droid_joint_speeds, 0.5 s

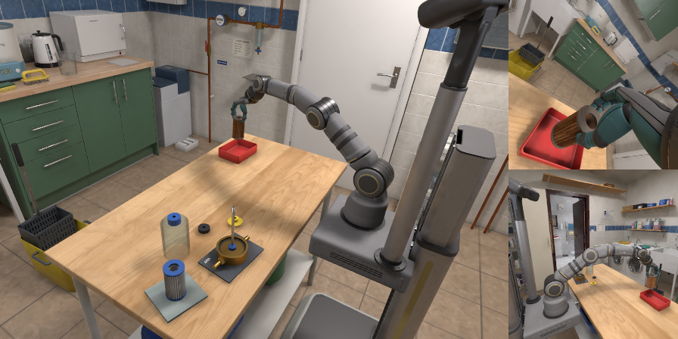R joints 6 48 -24 48 24 46 -10, 681 -176 1022, 8 -2 -100, 95 -29 8, 47, tips 12 10 104, 18 69 105, 3 70 105. Torso joints 510. Base. Camera -34 975 1558, 41 -76 -50, -86 -50 6

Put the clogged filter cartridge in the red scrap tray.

[0.04, 0.28, -0.07, -0.21, -0.03, -0.06, 0.23, 0.61, 0.000, 0.000, 0.000, 0.000, 0.000, 0.000, 0.000, 0.000, 0.000, 0.000, 0.000, 0.000, 0.000]
